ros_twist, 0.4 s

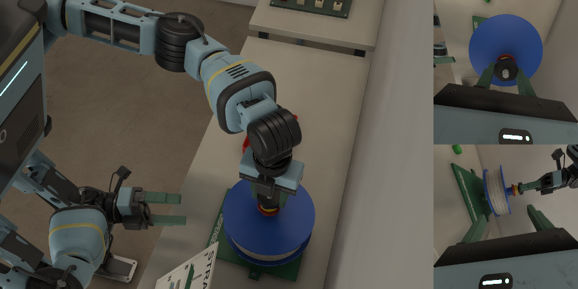R 435 22 113, 97 25 1, -1 0 100, 88. L 624 74 184, 0 0 -100, 100 -7 0, 46. Base. Camera 717 -392 1020, -23 54 -81, 95 32 -5

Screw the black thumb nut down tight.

right_twist: {linear: {x: 0.000, y: 0.000, z: 0.000}, angular: {x: 0.00, y: 0.00, z: 0.00}}
right_gripper: {position: 0.088}
left_twist: {linear: {x: 0.000, y: 0.001, z: -0.001}, angular: {x: 0.01, y: -0.02, z: -2.10}}
left_gripper: {position: 0.036}
cmd_vel: {linear: {x: 0.000, y: 0.000}, angular: {z: 0.000}}
